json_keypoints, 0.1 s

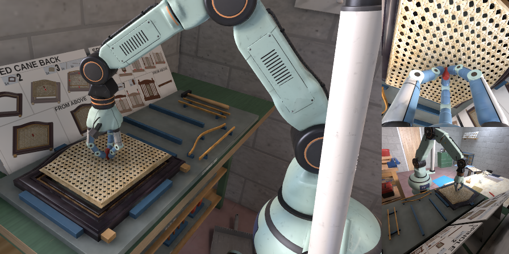R 474 152 89, -4 -2 -100, 100 -5 -4, 8, tips 0 -11 146, 12 7 146, -10 6 146. Base. Camera -36 680 586, 38 -79 -48, -87 -48 10
{"arm": {"points": [478.3, 155.2, 209.0, 459.7, 153.0, 89.7, 488.0, 151.7, 88.7], "thumb": [0.0, -11.1, 146.1], "index": [11.6, 6.9, 145.7], "middle": [-10.1, 6.3, 146.4]}, "base": [0.0, 0.0, 0.000]}

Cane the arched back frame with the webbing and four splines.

{"arm": {"points": [476.6, 168.9, 208.1, 462.2, 167.2, 88.5, 482.1, 166.3, 87.8], "thumb": [0.0, -0.1, 141.1], "index": [-1.4, -1.1, 138.7], "middle": [3.9, -2.6, 138.4]}}
